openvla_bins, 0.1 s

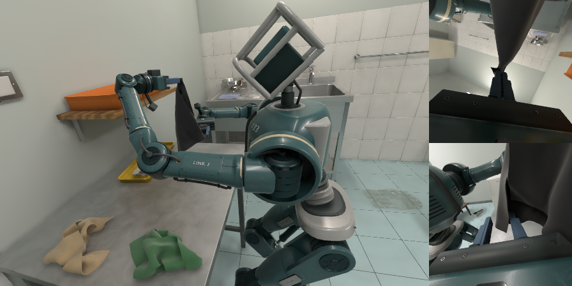R -55 -33 878, -1 57 -82, -100 7 6, 37. L -154 -249 797, 66 -30 69, -75 -21 62, 2. Base. Camera 1330, -10 -90 -42

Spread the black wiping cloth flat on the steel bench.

128 128 128 128 128 128 77 128 128 128 128 128 128 2 128 128 128
